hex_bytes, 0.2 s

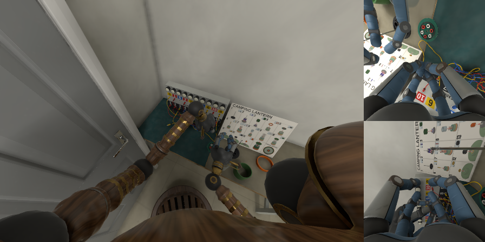R 282 689 363, 43 0 90, -64 71 31, 35, tips 0 -28 179, 28 0 179, 0 27 179, -28 0 179. L 195 725 446, 44 89 11, -73 42 -53, 0, tips 0 9 180, 10 1 180, 1 -8 179, -11 -4 181. Base. Head -10 54. Camera 904, 0 81 58, 100 0 0

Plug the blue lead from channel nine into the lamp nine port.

800800800800800800D1C8008008008008008008008008008008008007678157DB825854649FFF800800800800800800800800800800800800800800800800800
